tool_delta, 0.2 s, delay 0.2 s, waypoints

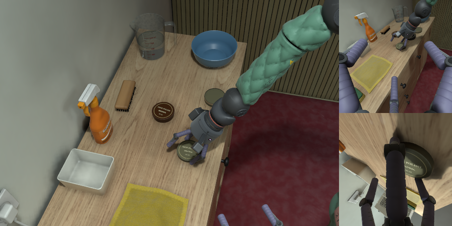R -17 929 589, -62 78 -9, 77 63 11, 90. L 100 721 282, -31 14 94, 90 -28 34, 102. Camera 1754, -5 78 62, 100 6 0

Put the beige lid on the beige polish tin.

R526488462500500500475 L500500500500500500500
